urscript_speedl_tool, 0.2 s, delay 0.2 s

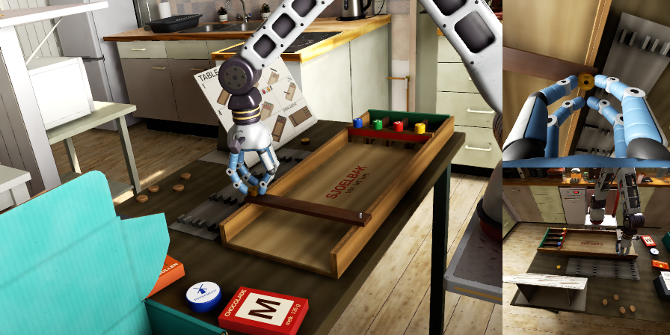R -45 458 981, 1 100 0, -94 1 33, 21, tips 18 -18 147, 18 19 147, -18 8 144, -18 -10 144. Base. Camera 543, -5 39 92, 99 12 0

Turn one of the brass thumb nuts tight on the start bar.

speedl(in_tool([0.014, -0.035, 0.000, 0.00, 0.02, 2.18]), a=5)
rq_move(244)
set_thumb([0.000, 0.000, 0.000])
set_index([0.000, 0.000, 0.000])
set_middle([0.000, -0.010, -0.003])
set_ring([0.000, 0.007, 0.000])
set_base([0.000, 0.000, 0.00])
